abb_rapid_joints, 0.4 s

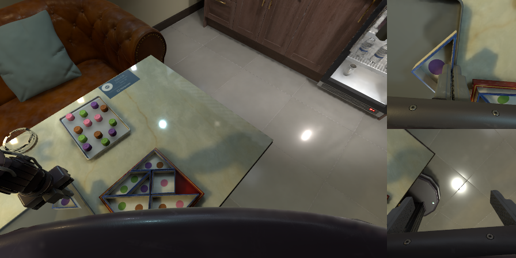R joints -15 146 10 83 -83 55 100, 456 -436 485, 1 0 -100, 0 -100 0, 110. L joints 85 100 -118 125 -61 -17 -24, 260 397 77, 1 0 -100, 72 -70 1, 2. Torso joints 749. Base. Camera 121 0 695, 52 -1 -86, -2 -100 0
T_ROB_R: MoveAbsJ [-15.2,146.5,10.5,82.7,-83.5,54.7,99.9], vmax, fine, tool0;
T_ROB_R: g_MoveTo 110.0;
T_ROB_L: MoveAbsJ [85.0,100.0,-117.9,124.6,-61.0,-17.3,-24.3], vmax, fine, tool0;
T_ROB_L: g_MoveTo 2.1;
Set_torso [749.3];
Set_base [0.0,0.0,0.0];

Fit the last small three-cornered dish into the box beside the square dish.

T_ROB_L: MoveAbsJ [82.8,80.9,-115.3,132.9,-65.5,-22.5,3.1], vmax, fine, tool0;
T_ROB_L: g_MoveTo 0.3;
Set_base [-0.1,0.0,0.0];
